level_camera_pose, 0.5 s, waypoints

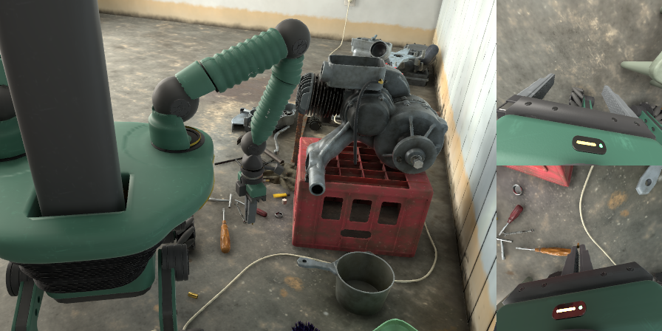R 34 869 1105, 0 100 0, 39 0 -92, 6. L -624 776 1242, 0 100 0, 99 0 16, 110. Base. Camera 1036, 2 52 85, 100 -3 0
R509717526500600500539500408006 L344694561500600500599500516110 B500500500

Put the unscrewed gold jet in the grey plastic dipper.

R533716480500600500520500402000
